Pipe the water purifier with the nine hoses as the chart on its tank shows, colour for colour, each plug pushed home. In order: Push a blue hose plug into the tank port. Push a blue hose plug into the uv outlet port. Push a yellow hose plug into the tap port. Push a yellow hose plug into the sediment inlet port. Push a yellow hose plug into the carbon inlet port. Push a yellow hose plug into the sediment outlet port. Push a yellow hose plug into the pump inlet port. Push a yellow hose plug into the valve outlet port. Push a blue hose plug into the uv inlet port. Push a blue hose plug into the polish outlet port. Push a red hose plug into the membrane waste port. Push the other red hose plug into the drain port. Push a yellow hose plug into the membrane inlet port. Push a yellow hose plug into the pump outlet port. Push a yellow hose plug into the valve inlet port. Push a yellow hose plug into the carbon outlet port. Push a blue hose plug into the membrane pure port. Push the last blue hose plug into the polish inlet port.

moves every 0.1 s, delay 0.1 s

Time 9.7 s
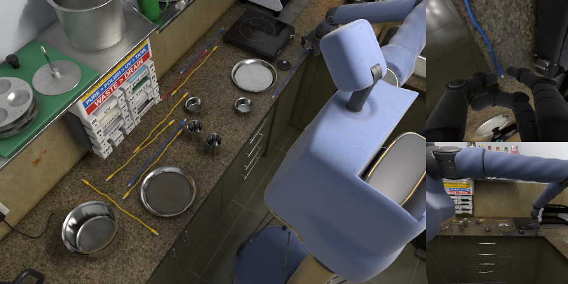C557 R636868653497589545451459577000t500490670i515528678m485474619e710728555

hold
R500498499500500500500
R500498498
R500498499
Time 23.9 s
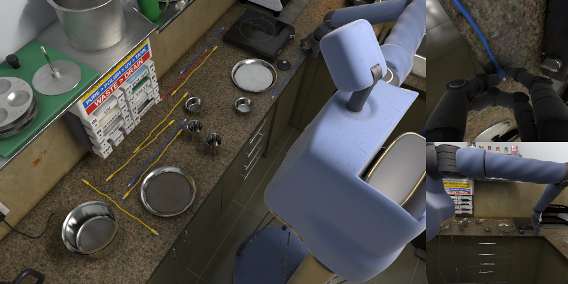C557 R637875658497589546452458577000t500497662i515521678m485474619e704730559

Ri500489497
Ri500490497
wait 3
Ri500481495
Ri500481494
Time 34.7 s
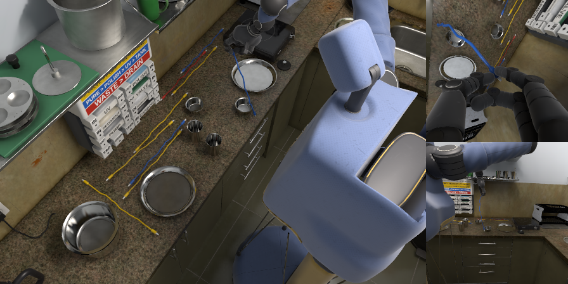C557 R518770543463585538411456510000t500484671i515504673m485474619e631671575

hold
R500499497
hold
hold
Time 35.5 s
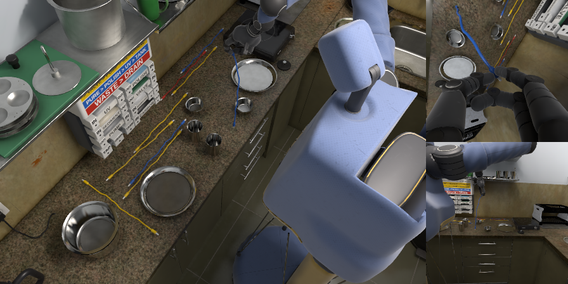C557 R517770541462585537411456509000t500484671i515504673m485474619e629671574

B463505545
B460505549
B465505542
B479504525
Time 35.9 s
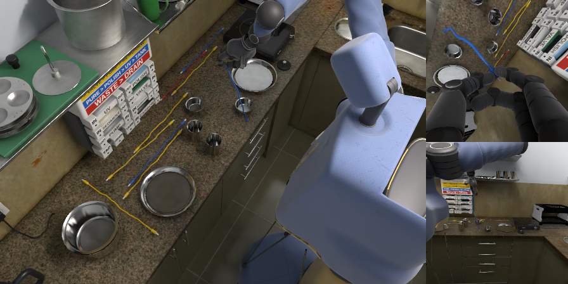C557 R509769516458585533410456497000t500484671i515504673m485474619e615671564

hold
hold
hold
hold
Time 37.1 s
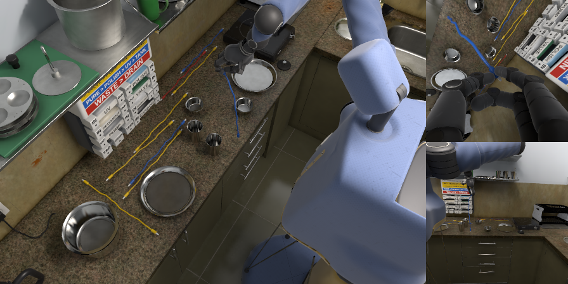C557 R508770515457585531410456496000t500484671i515504673m485474619e614671564

hold
hold
hold
hold
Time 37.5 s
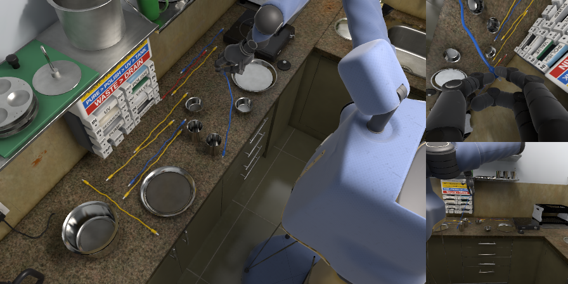C557 R508770515457585531410456496000t500484671i515504673m485474619e614671564

hold
hold
hold
hold
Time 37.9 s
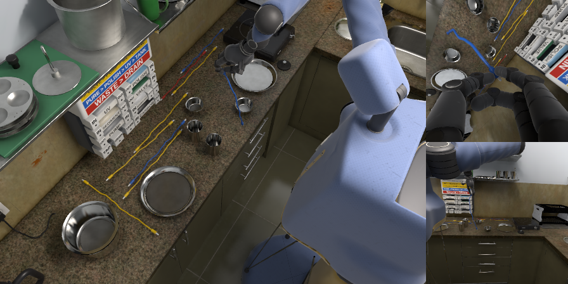C557 R508770515457585531410456496000t500484671i515504673m485474619e614671564

hold
hold
hold
hold
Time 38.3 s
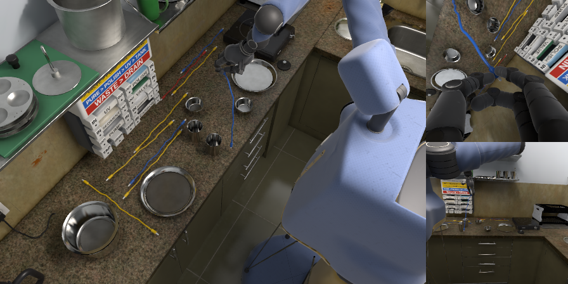C557 R508770515457585531410456496000t500484671i515504673m485474619e614671563

hold
hold
hold
hold
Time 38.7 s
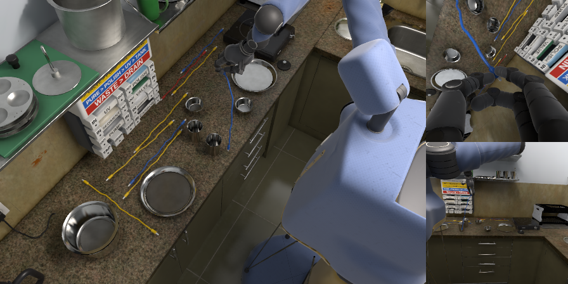C557 R508770515457585531410456496000t500484671i515504673m485474619e614671563

hold
hold
hold
hold
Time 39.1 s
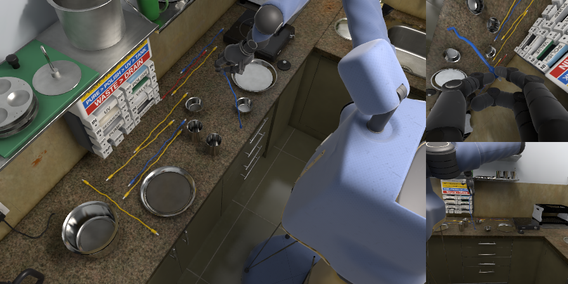C557 R508770515457585531410456496000t500484671i515504673m485474619e614671563

hold
hold
hold
hold
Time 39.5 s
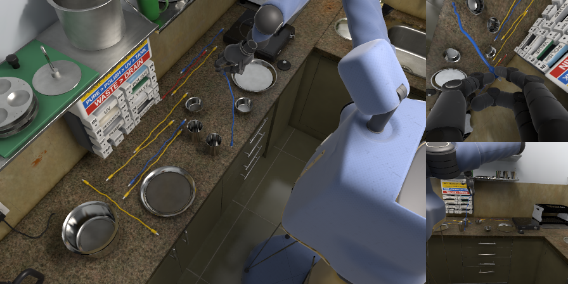C557 R508770515457585531410456496000t500484671i515504673m485474619e614671563

hold
hold
hold
R498499494e499498499
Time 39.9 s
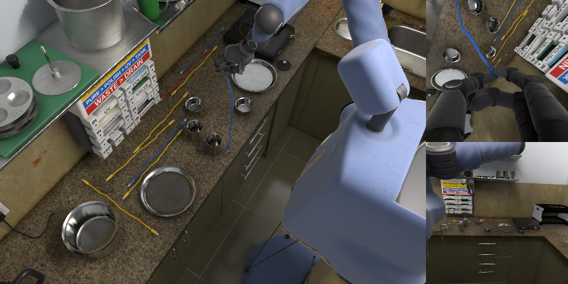C557 R508770515457585531410456496000t500484671i515504673m485474619e614671563

R494499489e492489495
R487498483e483475487
R482498478e475466480
R479499475e469472480
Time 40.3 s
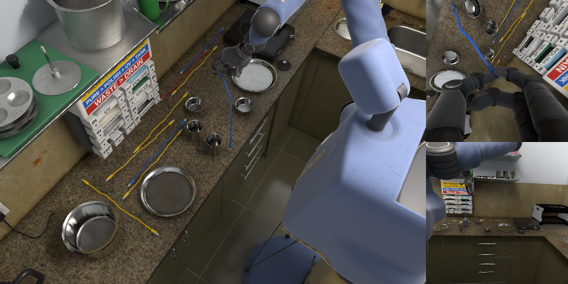C557 R503770509457585532410456496000t500484671i515504673m485474619e604660557

R476499473e465485484
R472499471e459492483
R467499468e454492480
R462500465e449493476
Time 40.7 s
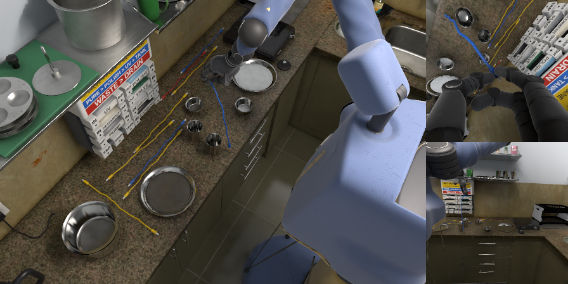C557 R491770498458585532410456497000t500484671i515504673m485474619e585653548

R458500462e448495474
R455500462e449498473
R453500464e452501473
R453500468e456504474
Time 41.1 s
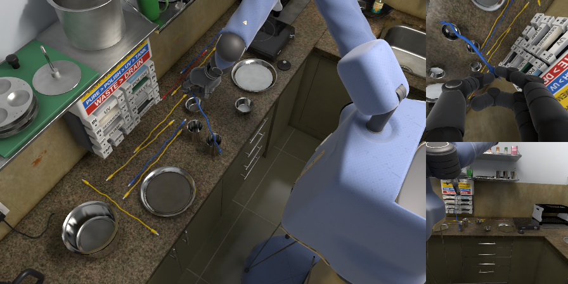C557 R472771483458585532410457497000t500484671i515504673m485474619e562650535

R452499470e459505474
R451499471e461507474
R450500472e462509474
R449500474e464510474
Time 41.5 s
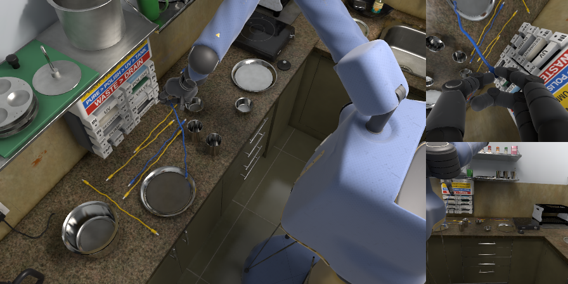C557 R451772471458585531410457497000t500484671i515504673m485474619e544652522

R448499476e466510474
R452499478e470511476
R456499481e473511478
R465499485e479510482
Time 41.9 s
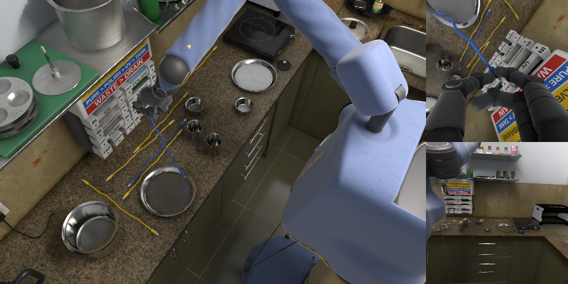C557 R430772463458585531410457497000t500484671i515504673m485474619e531655510

R471499488
R476499490
R478498492
R484498493
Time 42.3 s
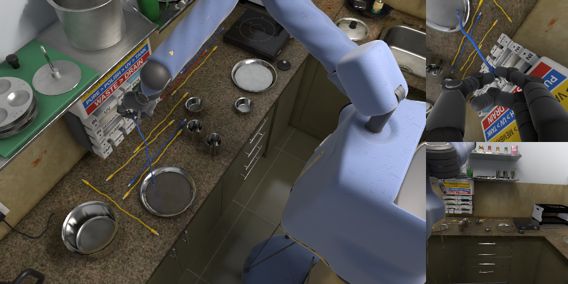C557 R419772459458585531410457497000t500484671i515504673m485474619e524658504

R490499494
R496499497
R499499498500499501500
hold
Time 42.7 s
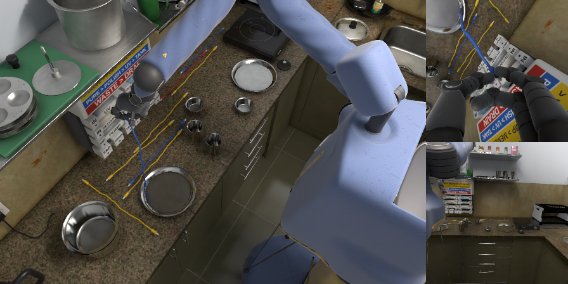C557 R416772458457585531410456496000t500484671i515504673m485474619e523659502

hold
hold
hold
hold
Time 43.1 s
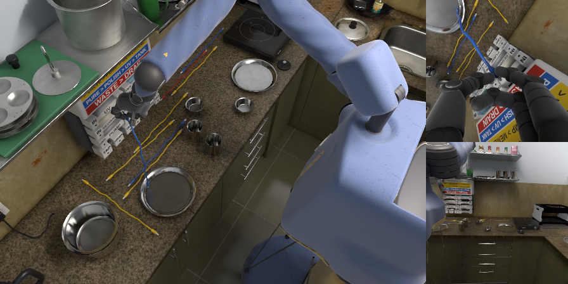C557 R416772458457585531410456496000t500484671i515504673m485474619e523659502

R501500498
hold
R501499499
hold
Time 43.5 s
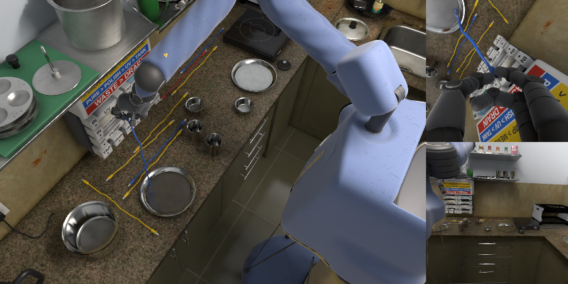C557 R416772458457585531410456496000t500484671i515504673m485474619e523659503

hold
hold
hold
hold
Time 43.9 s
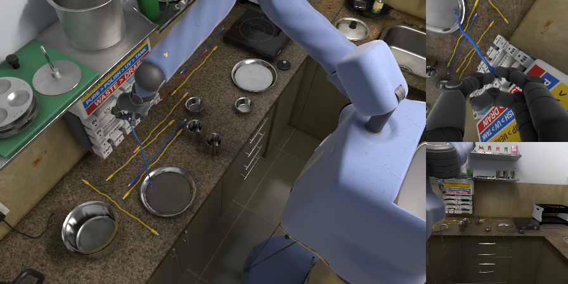C557 R416772458457585531410456496000t500484671i515504673m485474619e523659503

hold
hold
hold
hold
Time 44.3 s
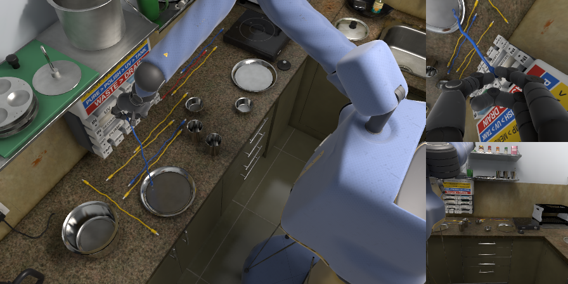C557 R416772458457585531410456496000t500484671i515504673m485474619e523659503

hold
hold
hold
hold
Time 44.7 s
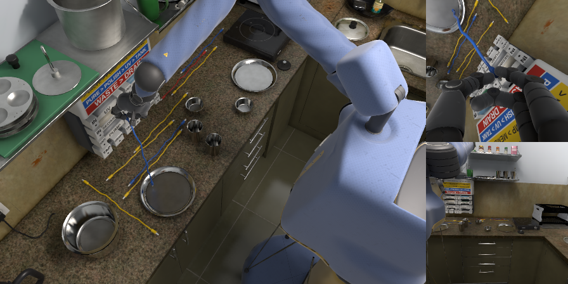C557 R416772458457585531410456496000t500484671i515504673m485474619e523659503

hold
hold
hold
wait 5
R499502500
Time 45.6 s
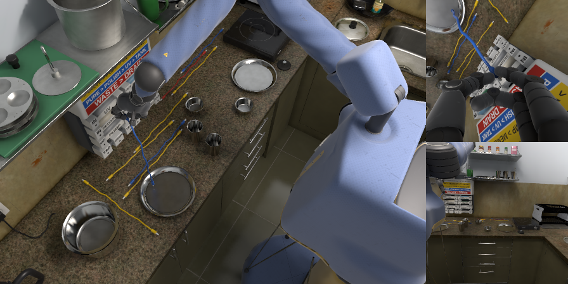C557 R416772458457585531410456496000t500484671i515504673m485474619e523659503

R498507503
R497515508500499499500e497510505
R497521512500498499500
R498530516501495500500
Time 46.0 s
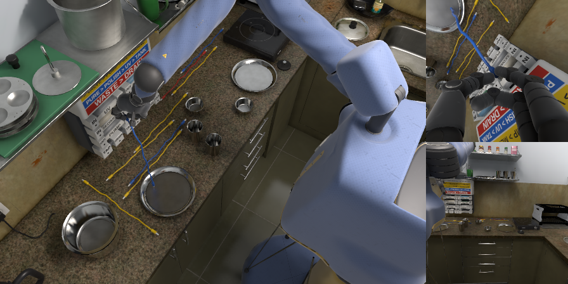C557 R415777461457585530410457495000t500484671i515504673m485474619e523662505

R500538518501493500500
R504542518500491499500e504527525
R507543517500490499500e506527526
R507543516500490500500e507528526
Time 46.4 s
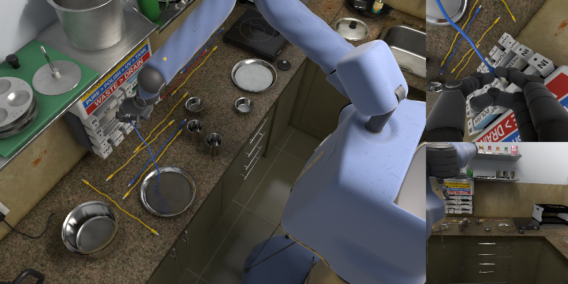C557 R415794469455586526410458485000t500484671i515504674m485474619e524672514

R507546515500491500500e505533525
R506545514500492500500e505532523
R506546512500492500500e505534522
R506546512499493501500e505533520
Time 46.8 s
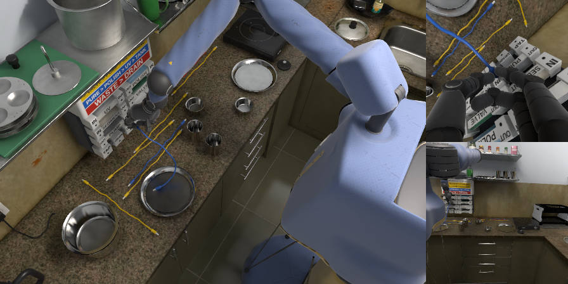C557 R418813475453586521413458474000t500484671i515504674m485474619e526684523

R506546511499494501500e505533518
R504544513499494501500e505534517
R502543512499494501500
R498536513500495501500e509543520
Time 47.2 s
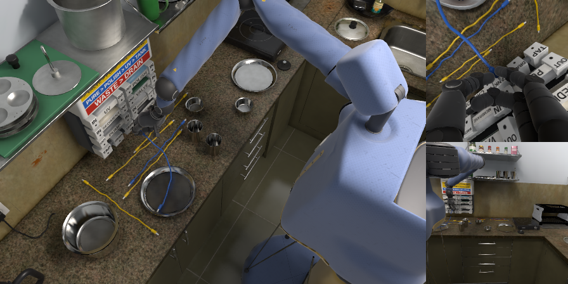C557 R419833481450585516416457467000t500484671i515504674m485474619e528698529

R495531513500497501500e509543518
R491521512499498501500
R489512510
R490505507500499500500
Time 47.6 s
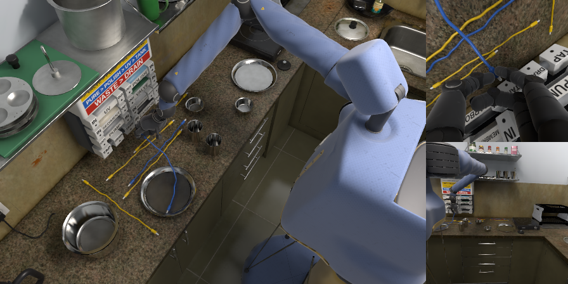C557 R417845487449585513418456463000t500484671i515504674m485474619e530710534

R493501503
R497499501
hold
hold
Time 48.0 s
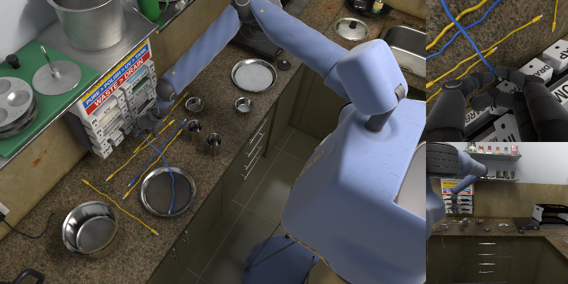C557 R414846489449585513418457463000t500484671i515504674m485474619e530711534

hold
R499498499501500499500
R497497499503500496500
R494496500505501493500
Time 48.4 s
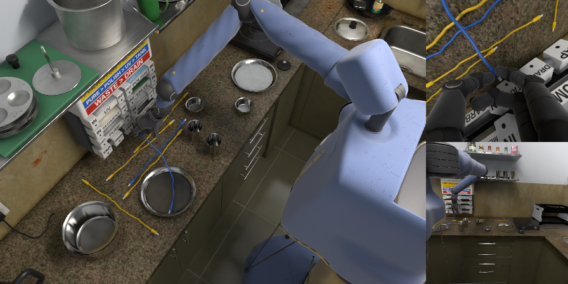C557 R414846489450586513418458462000t500484671i515504674m485474619e528710532

R491496500506501490500
R490496500507501488500e470492464
R490494501508502488500e470494462
R490494502507502490500e476502469
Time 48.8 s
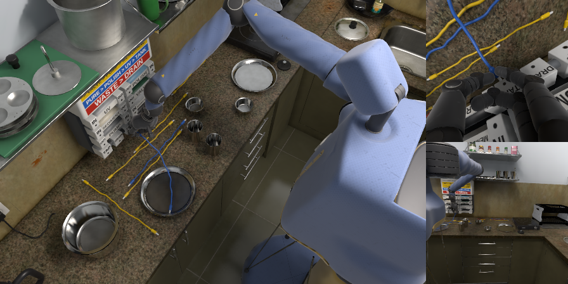C557 R410845490463590521412473460000t500484671i515504674m485474619e517707520

R492496501505502492500e484510479
R495499502e491514490
R497500502e497514498
R498500502501500500500i500500501e499511500
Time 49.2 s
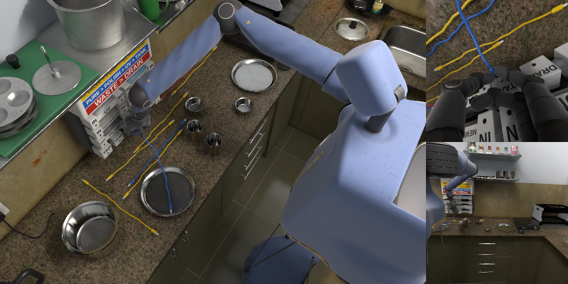C557 R408845491472592527409483461000t500484671i515504674m485474619e514710515

R498501502m500501500
Ri500499500m500502500
R497500502i500495498m500503501
Ri500491495m500504502
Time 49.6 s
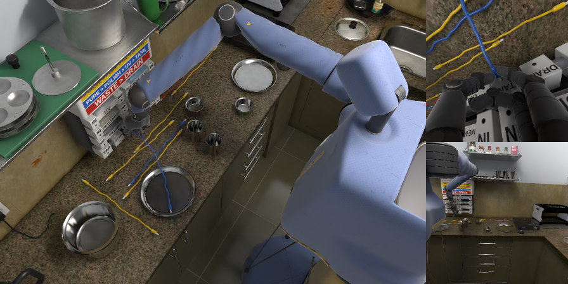C557 R407845491471592528410483460000t500486670i515508676m485474617e513711515

Ri500488493m500504504
Ri500485491m500504506
hold
hold
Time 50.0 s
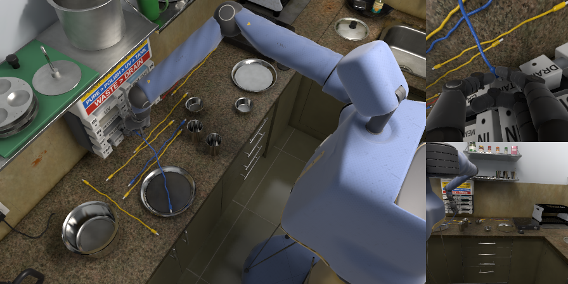C557 R407845491470591528410483460000t500485671i515505673m485476619e513711515

Ri500499501m500499500
Rm500498499
Ri500498502m500497499
Ri500495500
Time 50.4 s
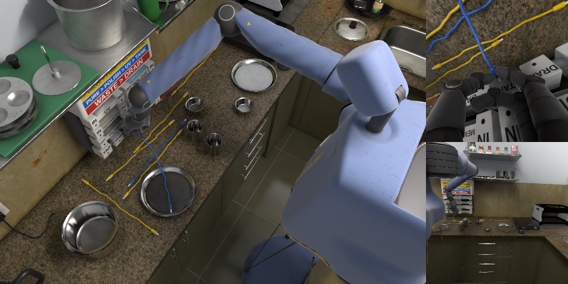C557 R407845491470591528410483460000t500485671i515507675m485474618e513711515

Ri500491497
Ri500488494m500501500
R500499502i500486492m500503501
R501499501
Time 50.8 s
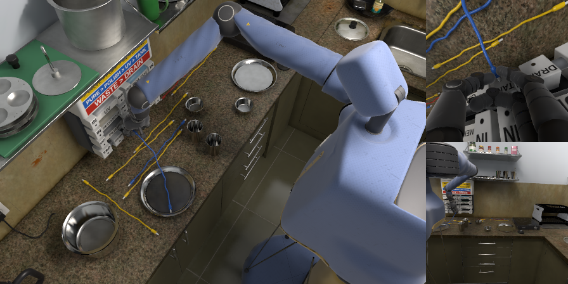C557 R407845491471591528410484460000t500485671i515506676m485473618e513711515

R503498499
R505497497
R507497494i500501500m500499500
R509497493m500498499
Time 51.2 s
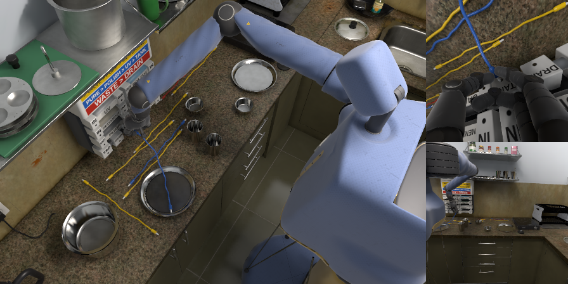C557 R408845491471592528410484460000t500484671i515504674m485476620e514711516

R509498493
R507498494i500496498
R504499496i500492496
Ri500489495m500501500
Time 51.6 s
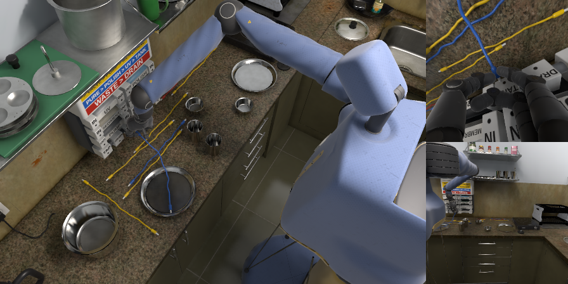C557 R411844489471592527410484461000t500486670i515508675m485474619e515710517

hold
hold
hold
hold
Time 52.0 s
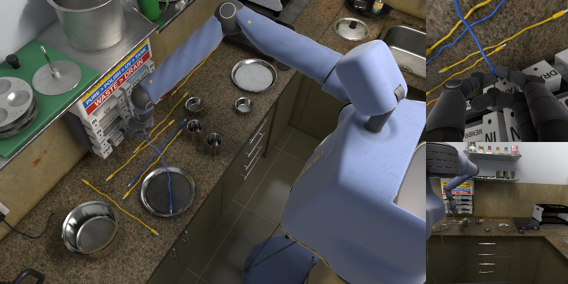C557 R411844489472592527409484461000t500485671i515505674m485475619e515710517

R505499496
R509499494499501500500
R517501493498504501500e504501506
R523504494497508502500
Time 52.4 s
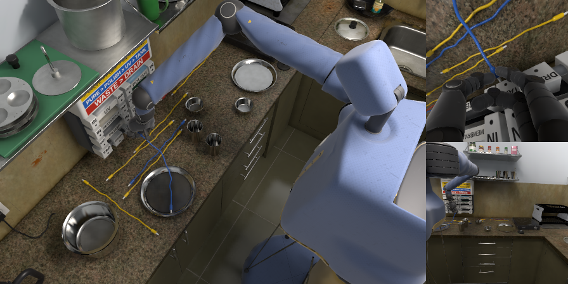C557 R414844488472592527409483462000t500485671i515505674m485475619e516710518

R526506495496510503500
R526507498496512503500
R529508498495514503500
R531509497494516503500
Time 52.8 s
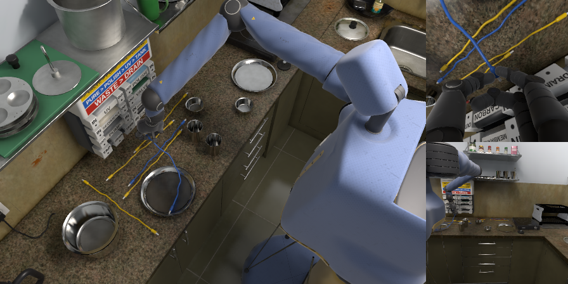C557 R425848487472592526405477478000t500485671i515505674m485475619e521713525

R536513498493519504500e518516521
R539517500492522505500e521519523
R538521502491523505500e522523524
R534524504492522505500
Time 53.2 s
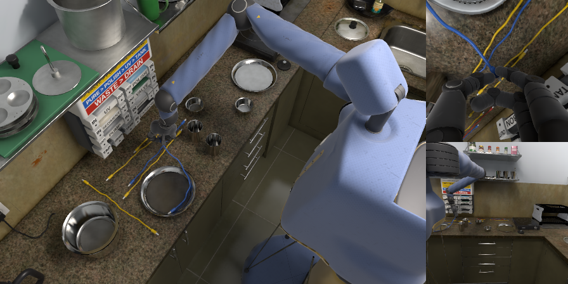C557 R440854487473593524405470508000t500485671i515505674m485475619e530720535

R529526504493520504500
R522523503494516503500
R517519503495513502500
R516515502496511502500
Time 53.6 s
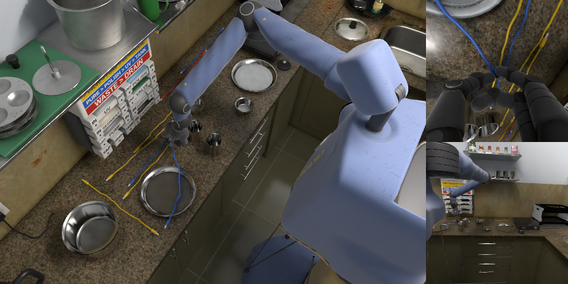C557 R451865489474594521413467536000t500485671i515505674m485475619e537731541

R514514501497509502500e510514507
R512515501498507501500
R507513500498504501500
R503508499499502501500e509517505
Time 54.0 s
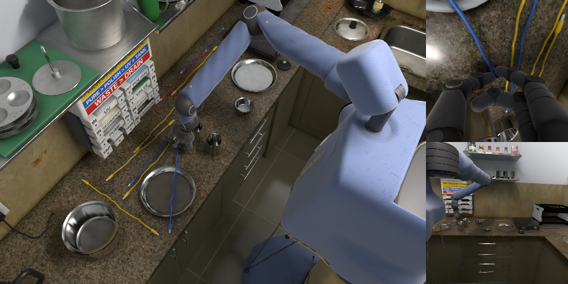C557 R456871490474594521419467548000t500485671i515505674m485475619e540736543

R501504499e506513503
Re503508501
hold
hold
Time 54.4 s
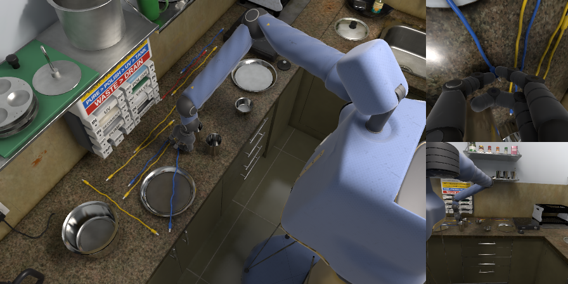C557 R456873490474594520419467549000t500485671i515505674m485475619e542739544

Rt500487500i500512503
Rt500483500i500514502
Rt500485499i500514501
Rt500496500i500516502
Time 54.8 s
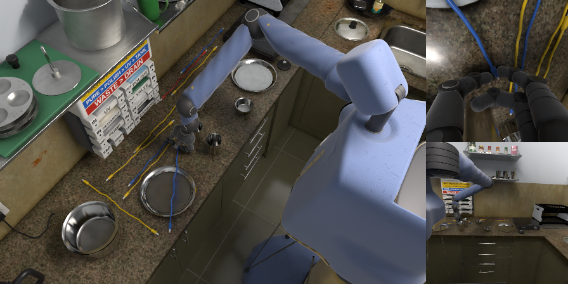C557 R456873490474594520419467549000t500472671i515515676m485475619e542739544

Rt500506497i500518502
Rt500509498i500519502
Rt500507499i500514501
Rt500502501
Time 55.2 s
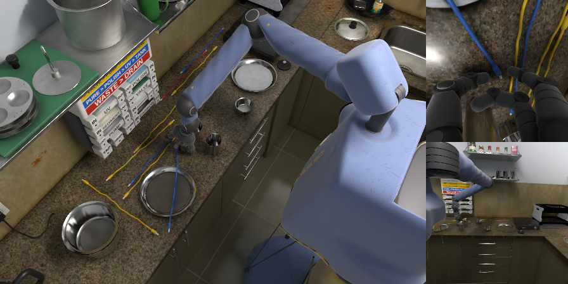C557 R456873490474594520419467549006t500477668i515535678m485475619e542739544

hold
Ri500501500
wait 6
R501493499
R502486499501499500500
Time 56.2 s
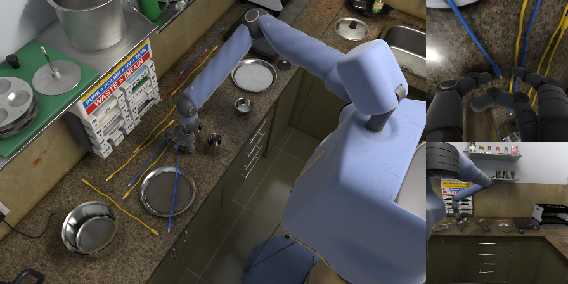C557 R456873490474594520419467549008t500477669i515540678m485475619e542739544

R505476499502497499500
R508467498504495498500e499477502
R513457496506491498500e499467502
R518451495508488497500e498461501
